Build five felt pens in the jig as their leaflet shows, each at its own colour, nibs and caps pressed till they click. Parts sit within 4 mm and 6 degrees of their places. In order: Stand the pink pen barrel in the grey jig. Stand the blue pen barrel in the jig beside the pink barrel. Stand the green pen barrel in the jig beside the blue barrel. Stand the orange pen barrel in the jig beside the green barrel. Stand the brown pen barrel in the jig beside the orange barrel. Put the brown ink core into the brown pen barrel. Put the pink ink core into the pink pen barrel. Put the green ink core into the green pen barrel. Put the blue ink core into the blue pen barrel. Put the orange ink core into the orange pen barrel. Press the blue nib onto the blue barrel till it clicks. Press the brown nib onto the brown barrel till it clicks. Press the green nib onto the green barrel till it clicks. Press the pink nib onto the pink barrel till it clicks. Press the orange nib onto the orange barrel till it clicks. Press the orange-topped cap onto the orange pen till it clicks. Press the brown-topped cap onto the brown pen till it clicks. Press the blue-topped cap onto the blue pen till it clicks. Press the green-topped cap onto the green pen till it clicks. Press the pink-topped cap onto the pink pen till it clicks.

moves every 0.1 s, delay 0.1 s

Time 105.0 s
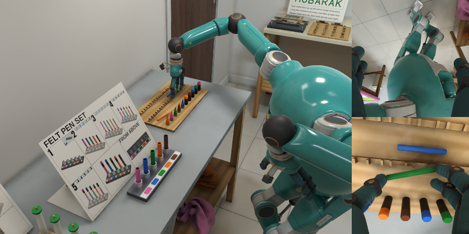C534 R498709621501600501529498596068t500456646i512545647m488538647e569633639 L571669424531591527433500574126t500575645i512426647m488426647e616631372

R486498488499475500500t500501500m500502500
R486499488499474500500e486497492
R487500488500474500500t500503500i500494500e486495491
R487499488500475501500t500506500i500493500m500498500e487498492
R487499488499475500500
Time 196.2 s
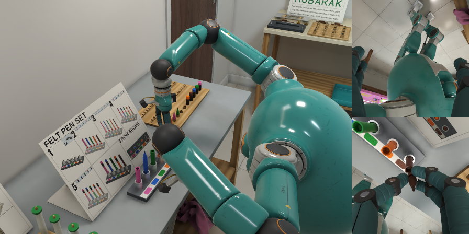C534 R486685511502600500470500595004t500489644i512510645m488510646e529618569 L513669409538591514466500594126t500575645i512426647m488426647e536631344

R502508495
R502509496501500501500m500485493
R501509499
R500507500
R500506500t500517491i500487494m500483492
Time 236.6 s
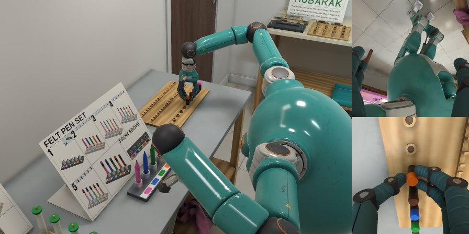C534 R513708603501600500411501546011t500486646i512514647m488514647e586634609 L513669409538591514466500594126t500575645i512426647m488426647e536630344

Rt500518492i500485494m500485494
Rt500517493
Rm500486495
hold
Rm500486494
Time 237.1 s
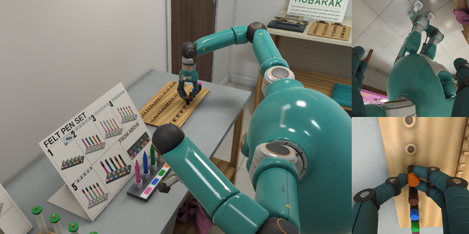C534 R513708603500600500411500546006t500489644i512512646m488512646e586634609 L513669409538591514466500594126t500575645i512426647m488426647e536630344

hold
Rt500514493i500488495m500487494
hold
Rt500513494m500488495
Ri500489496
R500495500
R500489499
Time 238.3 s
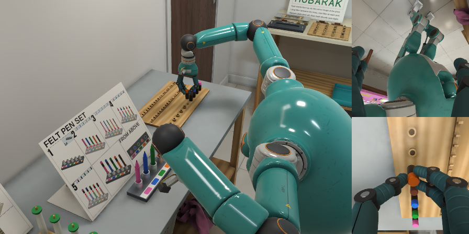C534 R511696598500600501410500544006t500489644i512512646m488512646e585631608 L513669409538591514466500594126t500575645i512426647m488426647e536631344

R486480449500490499500t500512495
R484483446500489499500
R484485445500488500500t500512494i500490496m500489495e466489488
R484486445499487500500e465487485
R484486445499486500500
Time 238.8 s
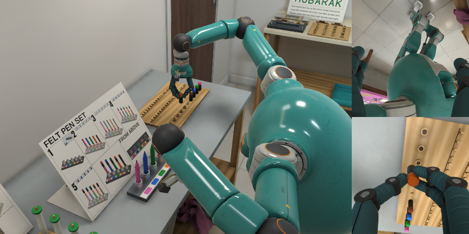C534 R503686570500600501403500525006t500489645i512512646m488512646e571627604 L513669409538591514466500594126t500575645i512426647m488426647e536631344

R484486446500486500500
R484486446500486500500
R484486445499485500500e463488472
R484486445499485500500e464488468
R484486446500487500500e465490465
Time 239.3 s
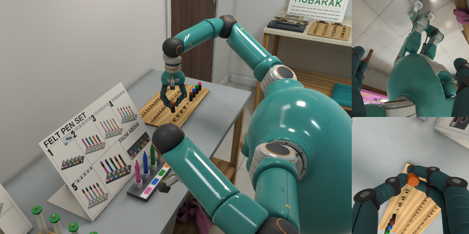C534 R493678539500600501400500497006t500489644i512512646m488512646e549621592 L513669409538591514466500594126t500575645i512426647m488426647e536631344

R484486446500488500500t500513494i500489496m500488495e467491462
R484486445499488501500e470491460
R485488446499489501500
R486492452500492501500
R488498460500494500500
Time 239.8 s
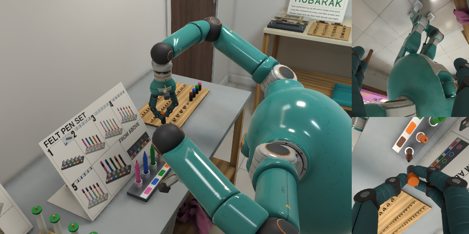C534 R484671510500600501403500475006t500489645i512512646m488512646e531616571 L513669409538591514466500594126t500575645i512426647m488426647e536631344

R492507473499496500500
R495513486
R498510495
hold
hold
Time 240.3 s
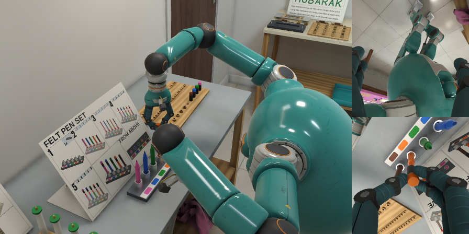C534 R481675499500600500404500471006t500489645i512512646m488512646e524618560 L513669409538591514466500594126t500575645i512426647m488426647e536631344

hold
R500500502
R501502502
R501506501500499501500
R501509500e500501501
R500511500500500500500e500501501
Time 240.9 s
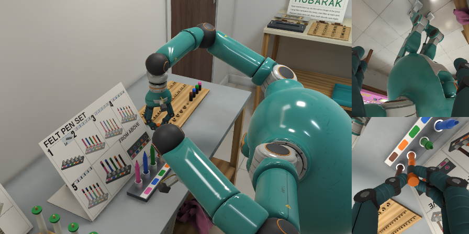C534 R481676500499600500404499470006t500489645i512512646m488512646e524618561 L513669409538591514466500594126t500575645i512426647m488426647e536631344

R500511500
R500510500
R500509500t500515493i500487495m500487495
R500507500t500521489i500483492m500482492
R500506500t500521488i500482491
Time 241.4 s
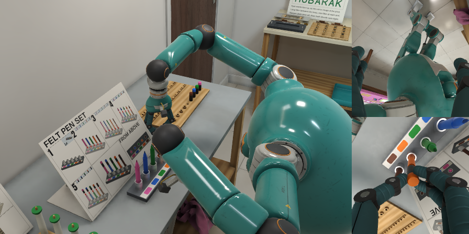C534 R481681500499600500404499470006t500489644i512512646m488512646e524620561 L513669409538591514466500594126t500575645i512426647m488426647e536631344

R500505500t500522488m500481491
R500506500
R500508500
R500509501
hold
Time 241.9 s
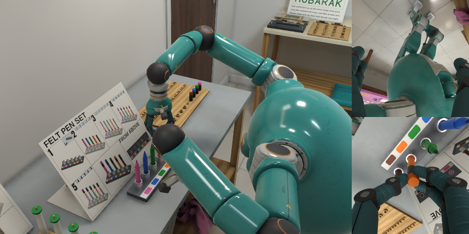C534 R481683500499600500405499470004t500490644i512511645m488511646e523621561 L513669409538591514466500594126t500575645i512426647m488426647e536631344

hold
R501504501
R501500501
R500496501
R500493501
R500494500
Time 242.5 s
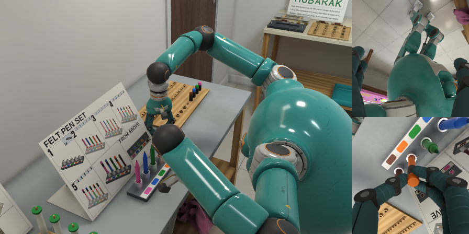C534 R481683500499600500405499470005t500490644i512511645m488511646e523621562 L513669409538591514466500594126t500575645i512426647m488426647e536631344

hold
hold
R500502500
R500504500t500517492i500487495m500486494
Rt500506498i500495499m500495499
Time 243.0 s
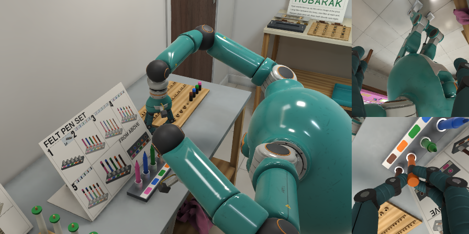C534 R481681500499600500404499470005t500490644i512511645m488511646e523620561 L513669409538591514466500594126t500575645i512426647m488426647e536631344

Rt500499500i500501500m500501500
Rt500498500i500502500m500502500
Rt500497499i500503499m500503499
Rt500497499i500504499m500504499
R500501500t500490500i500510500m500510500
Ri500510501
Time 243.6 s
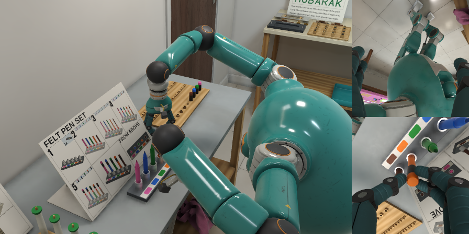C534 R481682500499600500404499470012t500485644i512515645m488515646e523621561 L513669409538591514466500594126t500575645i512426647m488426647e536631344

Rt500493501i500506501m500506501
hold
R500498500
R500488501
R501479505
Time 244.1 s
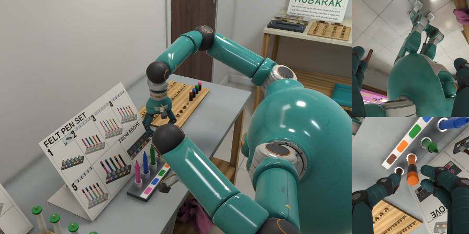C534 R481682500499600500405499470029t500477645i512523646m488523646e523621561 L513669409538591514466500594126t500575645i512426647m488426647e536631344

R506479519500502500500e513488514
R511484535500505500500e520490528
R515495549500507499500e525498539
R517506556500509499500e530504545
R518513558500511499500e533507544
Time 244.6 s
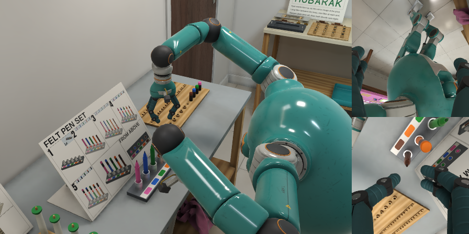C534 R486674514499600500403499476029t500477645i512523646m488523647e532617573 L513669409538591514466500594126t500575645i512426647m488426647e536631344

R518513557500512500500
R517514557501513500500
R517515558501514499500
R517514558500514499500e541509529
R517514557500514500500e542508525
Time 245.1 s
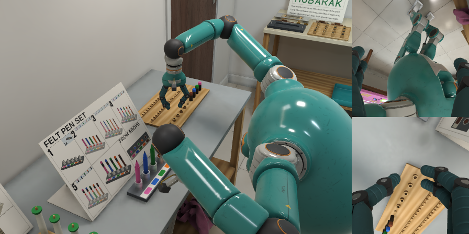C534 R496681546500600500400500500029t500477645i512523646m488523647e552622595 L513669409538591514466500594126t500575645i512426647m488426647e536631344

R518514557500514500500e542510522
R518515558501514499500
R517515557501514499500
R517514557500513500500
R517514557500512500500
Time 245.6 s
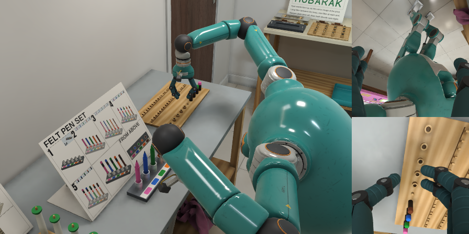C534 R506689577500600500404500527029t500477645i512523646m488523647e575628606 L513669409538591514466500594126t500575645i512426647m488426647e536631344

R516514556501511500500
R515514550501508500500
R513514543501506500500
R509514532500505500500
R505513520500503500500
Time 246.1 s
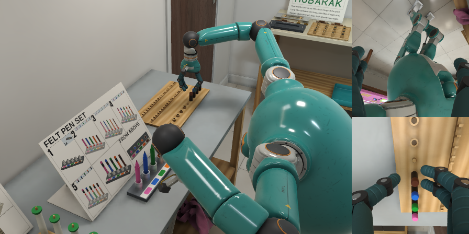C534 R516697606500600500410500544029t500477645i512523646m488523647e590632609 L513669409538591514466500594126t500575645i512426647m488426647e536631344

R503508509
hold
R500500500
hold
R500501500
R501509501
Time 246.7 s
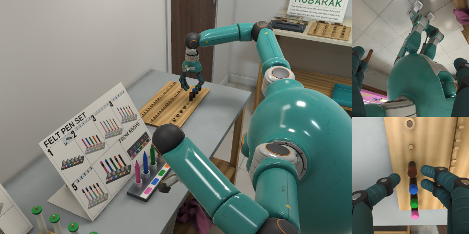C534 R517701611500600500411500546029t500477645i512523646m488523647e591633609 L513669409538591514466500594126t500575645i512426647m488426647e536631344

R501516502
R501518501
R500515501
R500508500
R500503500
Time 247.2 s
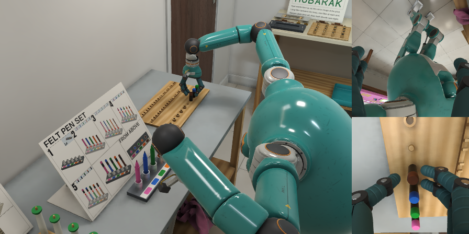C534 R518708612501600500411500546029t500477645i512523646m488523647e590634609 L513669409538591514466500594126t500575645i512426647m488426647e536631344

hold
Rt500504500i500497500m500496500
Rt500512500i500489500m500488500
Ri500489500m500488500
Rt500502500i500499500m500498500
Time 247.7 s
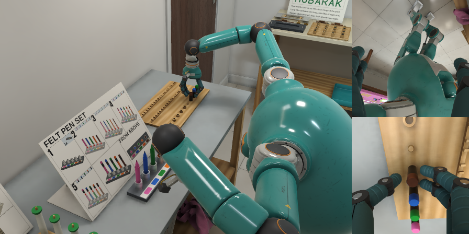C534 R518709612500600500411500546022t500480645i512520646m488520647e590634609 L513669409538591514466500594126t500575645i512426647m488426647e536631344

Rt500508497i500494498m500494498
Rt500513494i500490496m500490496
Rt500511496i500491497m500491497
Rt500510496i500491497m500491497
Rt500511495i500491497m500491496
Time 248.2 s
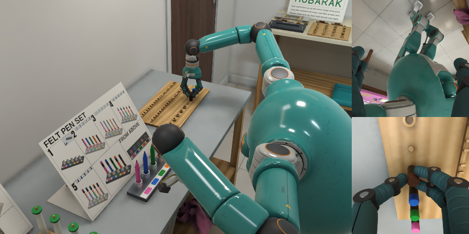C534 R518709612500600500411500546007t500489644i512513646m488512646e590634609 L513669409538591514466500594126t500575645i512426647m488426647e536631344

hold
Ri500490497m500490496
Rt500512495
Ri500490496
Rt500513494
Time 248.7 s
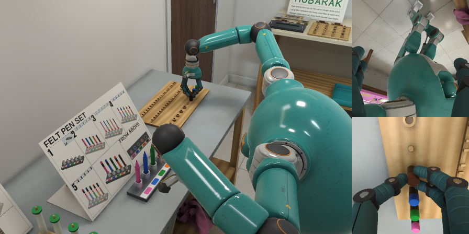C534 R518709612500600500411500546006t500489644i512513646m488512646e590634609 L513669409538591514466500594126t500575645i512426647m488426647e536631344

Ri500489495m500490496
R500499500t500514494m500489496
R500494500
R500489499t500514493i500489495
R498485492t500515493i500488495
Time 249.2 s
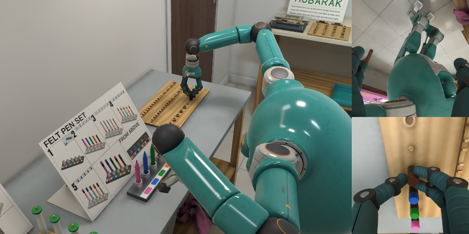C534 R518707612500600500411500546006t500489644i512512646m488511646e590634609 L513669409538591514466500594126t500575645i512426647m488426647e536631344

R495484483m500488495
R492484470500498500500i500487495e492494498
R488483459500497500500e486492497
R486482451500495500500t500516492e479492496
R485483446500494500500
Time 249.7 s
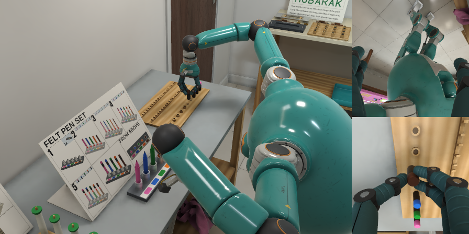C534 R513698597500600500410500543006t500489644i512512646m488511646e587632608 L513669409538591514466500594126t500575645i512426647m488426647e536631344

R484483444500494500500
R484483444500493500500
R484483444499493500500
R484483444499493500500e462487484
R484483444499492500500e460485479
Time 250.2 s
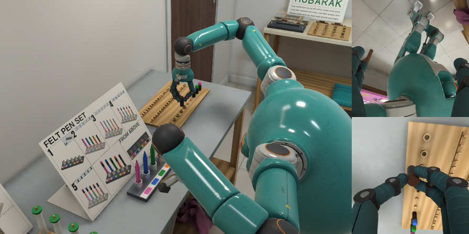C534 R504688566500600500405500531006t500489644i512512646m488511646e570627604 L513669409538591514466500594126t500575645i512426647m488426647e536631344

R484482444500492500500e460486476
R484483444500492500500e460488473
R484482444499493500500e462487469
R484483445499494500500e463489466
R484484446500494500500e466489464
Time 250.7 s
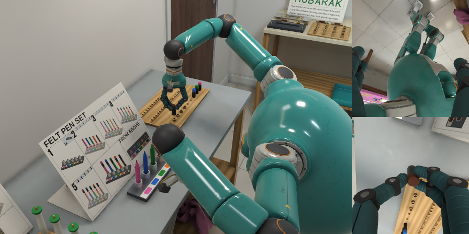C534 R494679535500600500401500517006t500489644i512512646m488511646e548620590 L513669409538591514466501594126t500575645i512426647m488426647e536631344

R486486450500495500500e470491464
R488490457499496500500e477493468
R491496469
R494501479500499501500
R497503490
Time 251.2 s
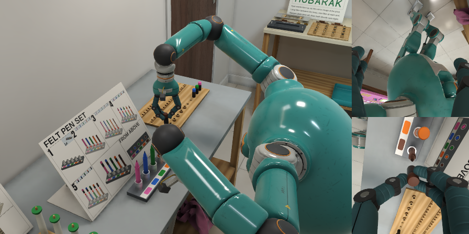C534 R487673512500600500400500510006t500489644i512512646m488511646e533615573 L513669409538591514466500594126t500575645i512426647m488426647e536631344

hold
hold
R500500500
hold
R501502500
R501505500
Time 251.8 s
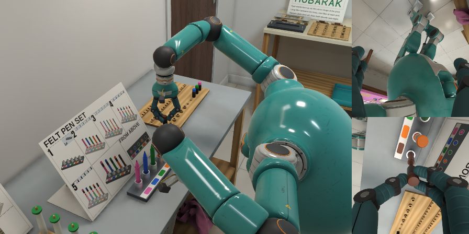C534 R487674511499600500400499510006t500489644i512513646m488511646e531615570 L513669409538591514466500594126t500575645i512426647m488426647e536631344

R501508500
R501511500
R500512500
R500512500t500515493i500486494
R500510500
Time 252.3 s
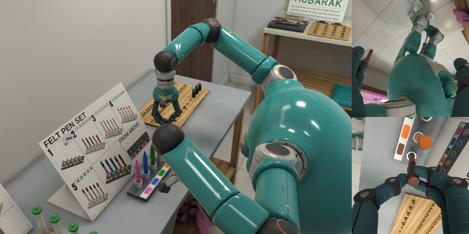C534 R487679511499600500400499510006t500489644i512513646m488511646e530617571 L513669409538591514466500594126t500575645i512426647m488426647e536631344

R500508500t500518491i500484493m500486494
R500507500t500520489i500482492m500484493
R500506500t500521488i500481491m500483492
R500505500
R501507500t500521489
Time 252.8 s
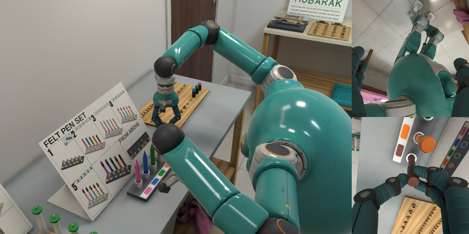C534 R487683511499600500400499510005t500489644i512512646m488511646e530619572 L513669409538591514466500594126t500575645i512426647m488426647e536631344

R501509500
R500509501
R500509501
hold
R500505501500499499500
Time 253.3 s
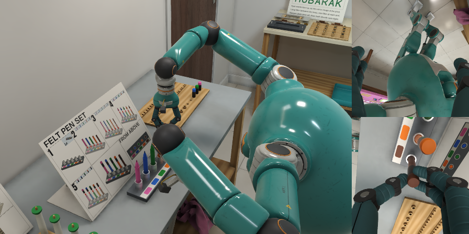C534 R487684510498600500400498510005t500490644i512512645m488511645e530620572 L513669409538591514466500594126t500575645i512426647m488426647e536631344

R501501501
R500497501500500499500
R500494501
R500494500
hold
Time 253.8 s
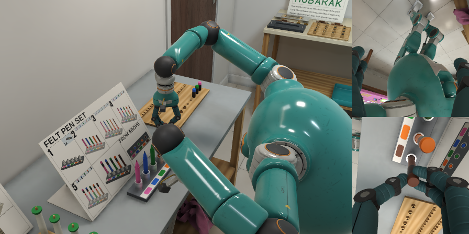C534 R487682511499600500400499509005t500489644i512512645m488511645e530620572 L513669409538591514466500594126t500575645i512426647m488426647e536631344

hold
hold
R500503500e501497499
R500505500t500516492i500486494m500487495
Rt500506498i500495499m500496499
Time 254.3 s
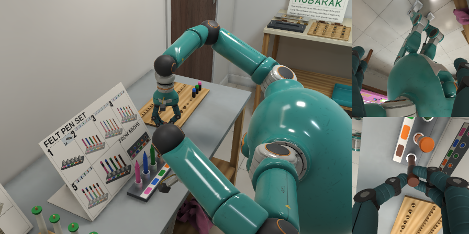C534 R487682511499600500400499509005t500489644i512512645m488511645e530619572 L513669409538591514466500594126t500575645i512426647m488426647e536631344

Rt500499500i500501500m500501500
Rt500498500i500502500m500502500
Rt500497499i500503499m500503499
Rt500497500i500504500m500504500
Rt500490500i500510500m500510500
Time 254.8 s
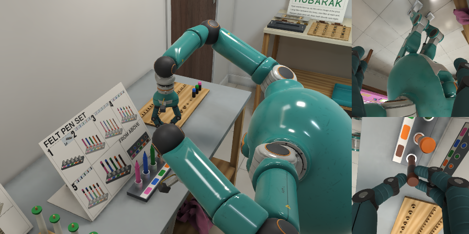C534 R487683511499600500400499509010t500486645i512514646m488513646e530619571 L513669409538591514466500594126t500575645i512426647m488426647e536631344

Rt500491501i500509501
Ri500506501m500506501
Ri500502501
R500498501
R501489501t500499500
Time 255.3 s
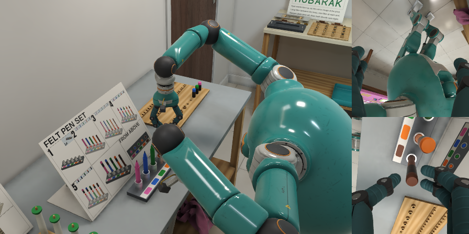C534 R487683511499600500400499509029t500477645i512523647m488523647e530619571 L513669409538591514466500594126t500575645i512426647m488426647e536631344

R501480504i500499500
R505479518500501500500
R510485534500503500500
R514495547500504500500
R516505555500504500500e535504538
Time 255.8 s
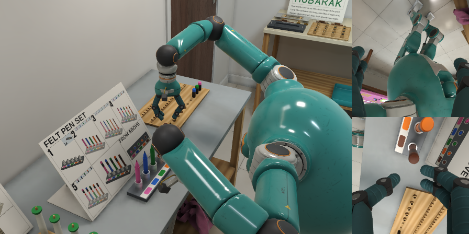C534 R490675518499600500401499511030t500476645i512523647m488523647e536617577 L513669409538591514466500594126t500575645i512426647m488426647e536631344

R517511557500505499500
R518514556500506499500
R517515556501507500500
R517514557501507500500e541511526
R517514557500507499500e542509522
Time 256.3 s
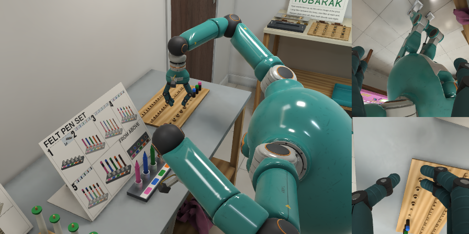C534 R499680549499600500402499522029t500476645i512523647m488523647e557622597 L513669409538591514466500594126t500575645i512426647m488426647e536631344

R517514556500507500500
R516514556501507500500
R517515557501507499500
R517514557500507500500
R517514556500506500500
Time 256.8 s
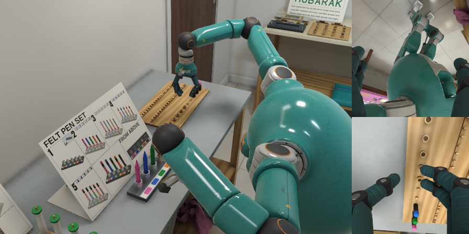C534 R510688580500600500406500535029t500476645i512523647m488523647e579628607 L513669409538591514466500594126t500575645i512426647m488426647e536631344

R516514556501506500500
R516515555501506500500
R514514550501504500500
R512513542500503500500
R509513530
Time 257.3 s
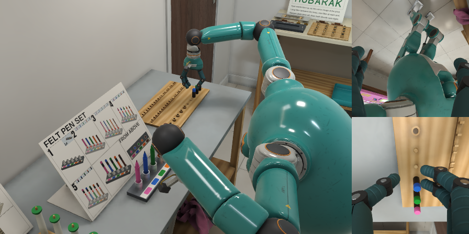C534 R519696610500600500410500544029t500476645i512523647m488523647e593632609 L513669409538591514466500594126t500575645i512426647m488426647e536631344

R506513519501501500500
R503508509
hold
hold
R499508501500501500500
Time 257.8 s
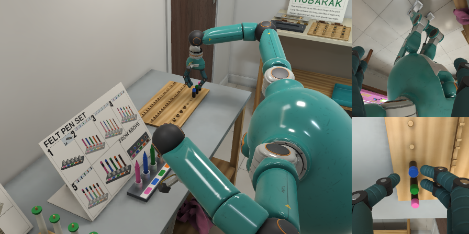C534 R522701620500600500411500546029t500476645i512523647m488523647e595633609 L513669409538591514466500594126t500575645i512426647m488426647e536631344

R499516502
R500518501
R500515500
R499508500
hold
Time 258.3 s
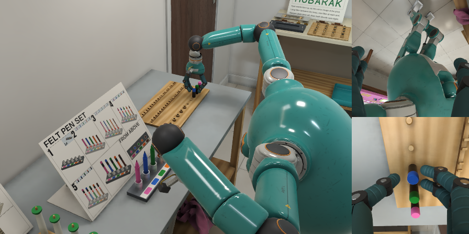C534 R522708620500600500412500547029t500476645i512523647m488523647e594634609 L513669409538591514466500594126t500575645i512426647m488426647e536631344

R500500500
Rt500504500i500496500m500495500
Rt500511500i500488500m500488500
Rt500511500
Rt500502499i500497499m500497499
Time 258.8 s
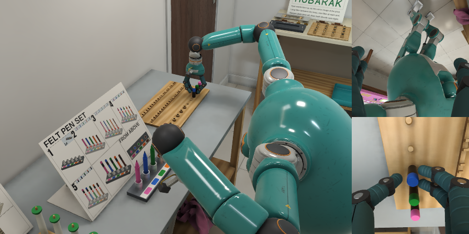C534 R522708620500600500412500547017t500482645i512517647m488516647e594634609 L513669409538591514466500594126t500575645i512426647m488426647e536631344

Rt500508497i500493497m500492497
Rt500515493i500489495m500488495
Rt500519492i500485494m500485494
Ri500487495
Rt500515493
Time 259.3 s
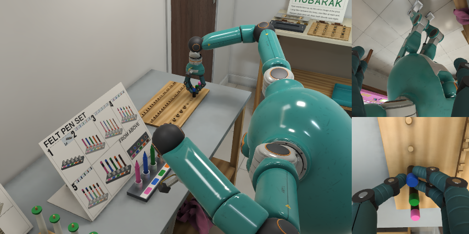C534 R522708620500600500412500547006t500488644i512511645m488511646e594634609 L513669409538591514466500594126t500575645i512426647m488426647e536631344

hold
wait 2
R500495500
R500489499
R498482495
R496478488500499500500
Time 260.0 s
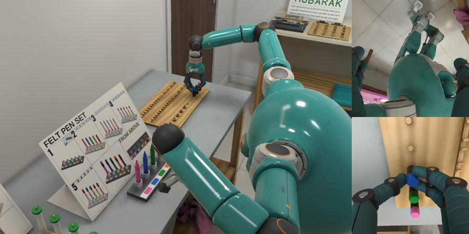C534 R522706620500600500412500547006t500488644i512511645m488511646e594634609 L513669409538591514466500594126t500575645i512426647m488426647e536631344

R491477475500497500500
R487478462500496500500e489493498
R483480451500495500500
R481481445500493500500
R481483443499492499500
